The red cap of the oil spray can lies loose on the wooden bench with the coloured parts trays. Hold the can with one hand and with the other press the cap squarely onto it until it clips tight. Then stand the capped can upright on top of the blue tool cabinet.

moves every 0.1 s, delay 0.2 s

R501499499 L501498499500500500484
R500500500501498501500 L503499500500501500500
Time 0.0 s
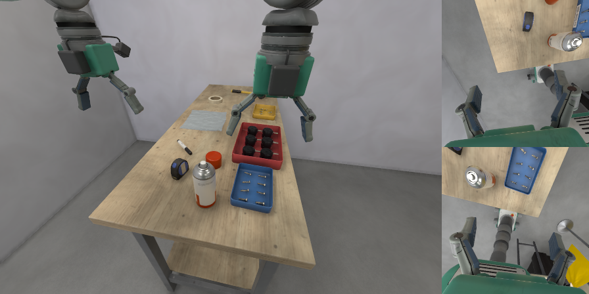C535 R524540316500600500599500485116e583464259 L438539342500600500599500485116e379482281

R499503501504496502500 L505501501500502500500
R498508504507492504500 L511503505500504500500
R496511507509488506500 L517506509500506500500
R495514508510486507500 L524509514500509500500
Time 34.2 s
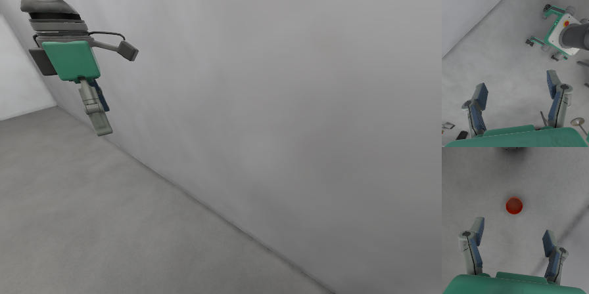C535 R606732252500600500548500587100e633596252 L443537326500600500552500415101e372485280

R500519500e499521501 L499519499e501521501
R500519499e500521501 L500519499e501521501
R500520500e500522500 L500520499e501522501
R500520500e500522500 L500520499e501522501
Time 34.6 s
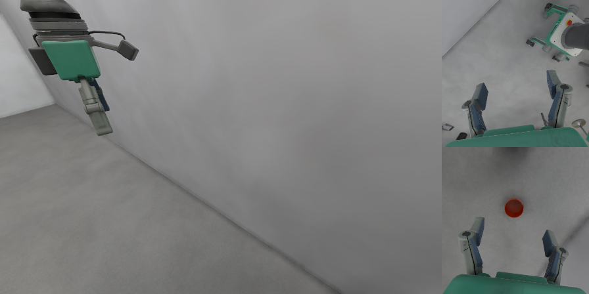C535 R606732252500600500548500588100e633597252 L443536326500600500552500415101e372486280

R499520500e499522501 L499520499e500522501
R500520499e499521501 L499520499e500521501
R500518500e500520501 L500518499e501520501
R500514500e503517501 L500514499e502519500
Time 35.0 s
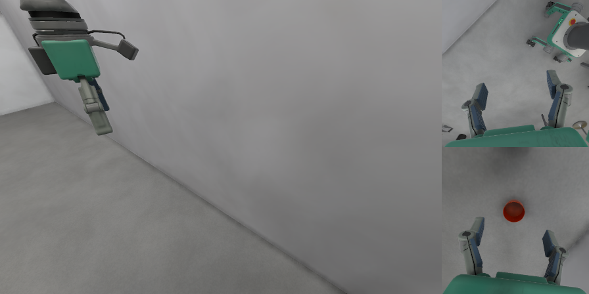C535 R606732252500600500548500587100e633596252 L443536326500600500552500415101e372485280

R500510500e503513501 L500510499e502516500
R500506499e501508500 L500506499e501510501
R500502500e499504500
R500500500 L499500499
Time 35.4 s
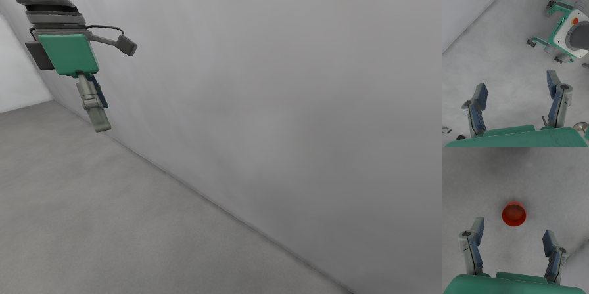C535 R606730252500600500548500588100e634595252 L444534326500600500552500415101e373485280

hold
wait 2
R501504499
R502511498
R504521497
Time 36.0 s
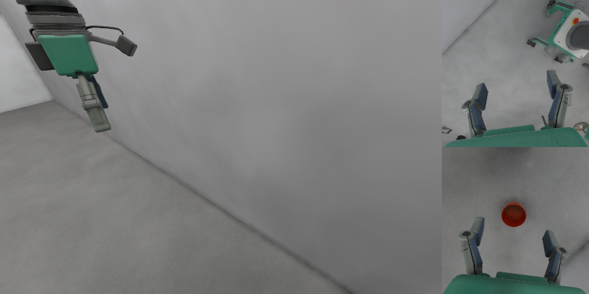C535 R606730252500600500548500587100e634596252 L443535326500600500552500414101e372486280

R505529495500500500492e483524489
R504531496e480527486
R502531497e477527487 L500499499
R501529499e473526491
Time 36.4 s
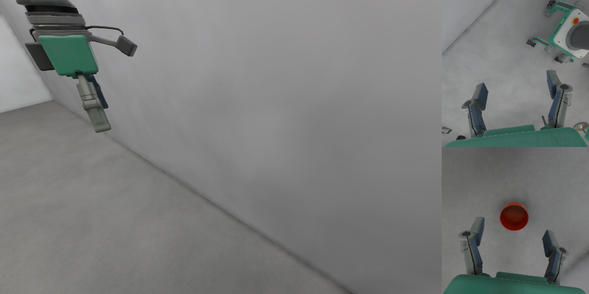C535 R608739251500600500548500588100e629603250 L443535326500600500552500414101e373486280

R501527498500500499500
R501521500
R500514501
R500506501
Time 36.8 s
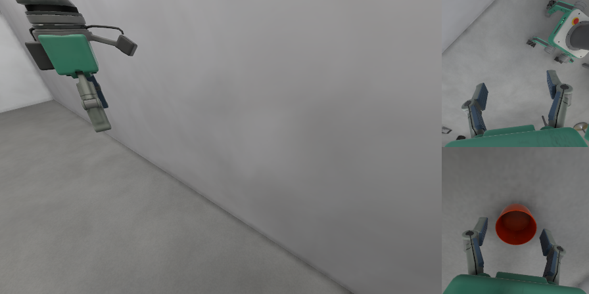C535 R608752250500600499548501587092e618613246 L443535326500600500552500415101e373486280

hold
hold
R500498499501499500470
hold
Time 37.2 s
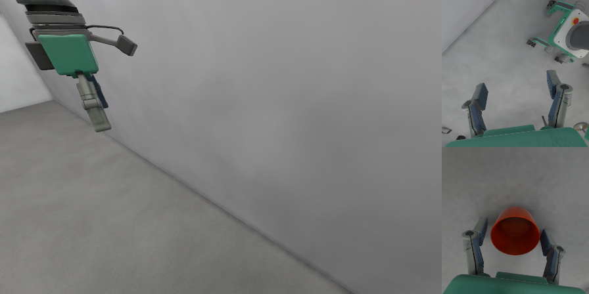C535 R609756250500600500548500587092e612617246 L443535326500600500552500415101e373486280

R500499499500500500500
hold
hold
hold
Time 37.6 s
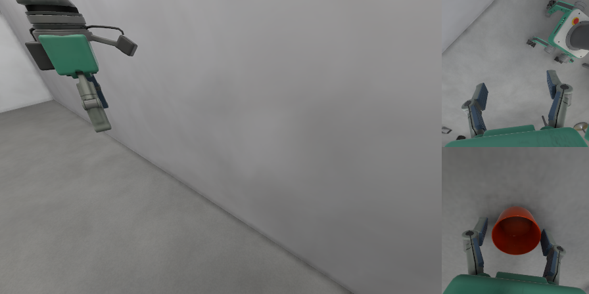C535 R608756250500600500548500588091e612617245 L443535326500600500552500414101e373486280

hold
hold
R500498500
R500492500500500500496
R500484501
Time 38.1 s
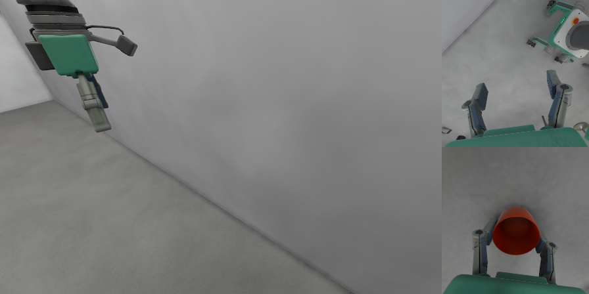C535 R608756250500600500548500588064e612617245 L443535326500600500552500414101e373486280

R501471501
R501459503501500501500
R500450504501500502500
R499446504501500503500
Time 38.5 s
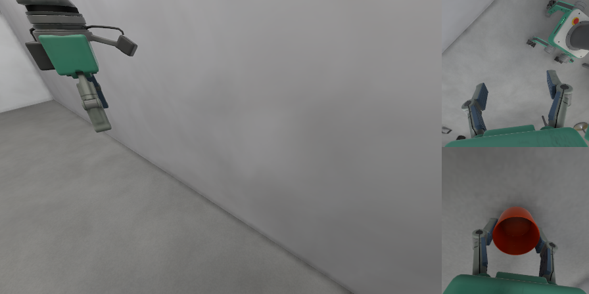C535 R609747250500600500548500588064e626608246 L443535326500600500552500414101e373486280

R499443504501500503500
R499443505
R497444507501500502500
R496445509501500502500
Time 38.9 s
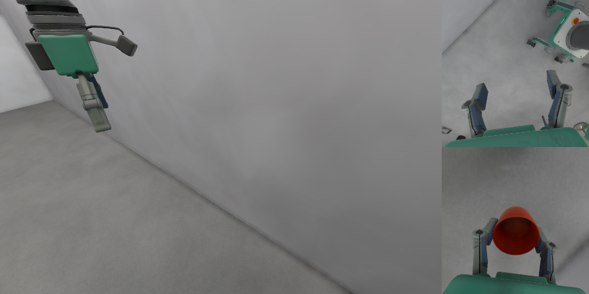C535 R608727252498600502548499588063e640594245 L443535326500600500552500415101e373486280

R495446511501500502500
R493446512500500502500
R491446514500500503500
R490447516501499504500
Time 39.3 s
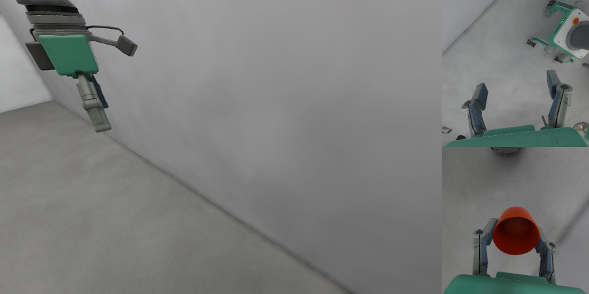C535 R607704256495600504548499588063e651577243 L443535326500600500552500414101e373486280

R488448518503498508500
R486450521505498512500
R484451523506498514500
R483452524506497514500 L500499499
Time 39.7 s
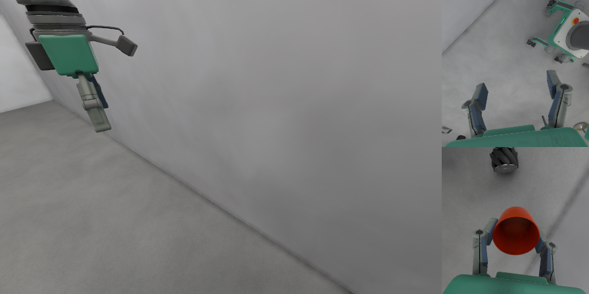C535 R603681263488599506547500588063e657561239 L443535326500600500552500414101e373486280

R482453526505497513500 L504501500498498497500
R480454528505497514500 L509502500496497493500
R479455530506497514500 L514505501493495489500
R478456531506498513500 L518507501491493487500
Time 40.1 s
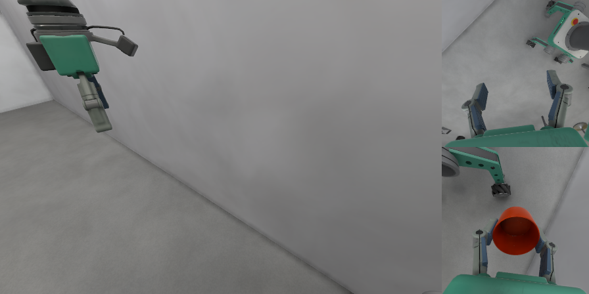C535 R596661274469594514543501590063e661549234 L444535326502600499553498415101e373486280

R477458531505498513500 L521508502490492485500
R476458531506497513500e498488507 L522507502490492484500
R475458530506497513500e499496503 L521507501490492484500
R474457528506498513500e500502500 L521507501490493485500
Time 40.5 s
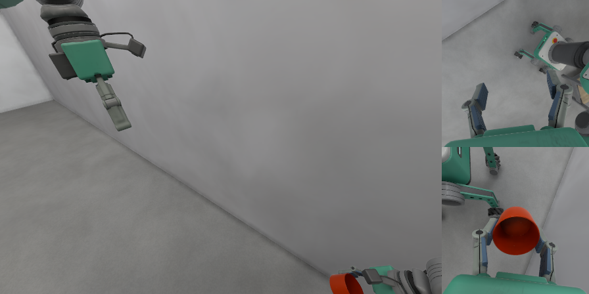C535 R586643287451585520540502592063e660540236 L452538327520597488558478422101e372490284

R473457527506498514500 L521507502490493485500
R472457525506497514500 L522507502490492484500
R471456524506497514500 L521507501491492484500
R470456524506498513500 L521507501491492485500
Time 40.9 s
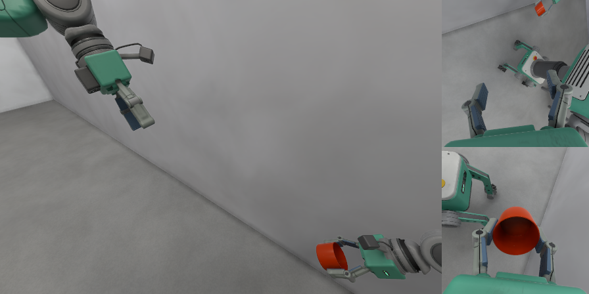C535 R574623301433570525535501594063e660539237 L463542328545586476558451435101e371497289

R470456523505497514500 L521507502490492484500
R470457521504496514500 L521507502490492484500
R469457519503497514500 L521507502490492484500
R468457518503497514500 L521506502490493485500
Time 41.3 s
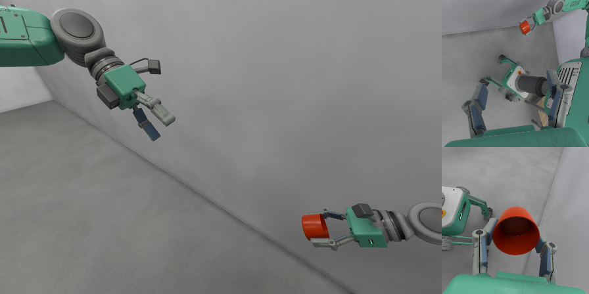C535 R562605311420554526531500595063e659542242 L472545329566569471551430451101e369505293

R468457517504496514500 L521507502491493485500
R467458516504496514500 L521507502490492484500
R467458515504497514500 L520507502490492484500
R466457514503497514500 L521506502490492485500
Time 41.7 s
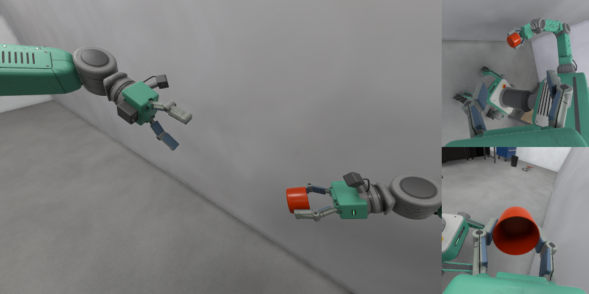C535 R550589318411538523526501597063e656544248 L481548330581551470541416465101e369511296

R466458513503497513500 L521506502491492485500
R466459512503497513500 L521506502491492484500
R467460511503497513500 L520507502490492484500
R471465509503497511500 L520506502490493485500
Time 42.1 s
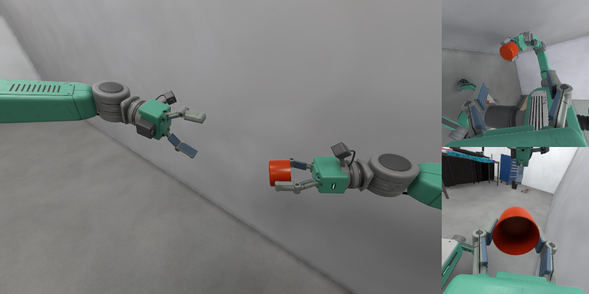C535 R536571325404519520520501598063e651549259 L490552332593528475524404482101e369522300

R479474507503498508500 L516504501492494488500
R487483504502499506500 L512503501495495491500
R495491501
L502499499499499498500
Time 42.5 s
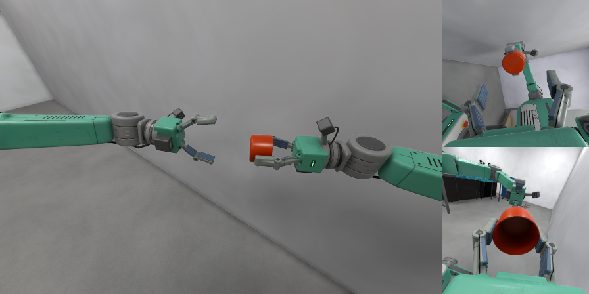C535 R524557329401503516516500599063e644554268 L498555333598505482504400498101e371537304

R500499498
hold
hold
hold
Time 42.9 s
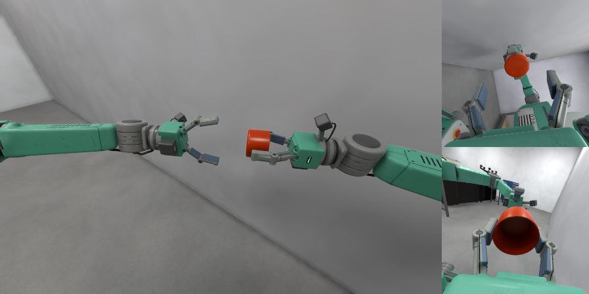C535 R522555330401500516516500599063e643555269 L500555333599500485500400500101e371541305

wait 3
L507499498500500500492e505504505
L516498497e511505509
L527498495e518504514
L534497494e525505518
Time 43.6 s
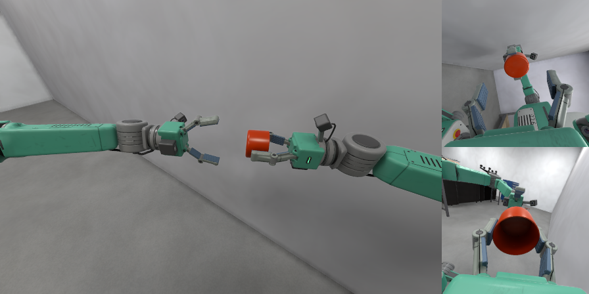C535 R522555330401500516516500599063e643555269 L500555333599500485500400500101e371541305

L538497493e528506519
L537498494e529506518
L529497495e525505514
L520498496
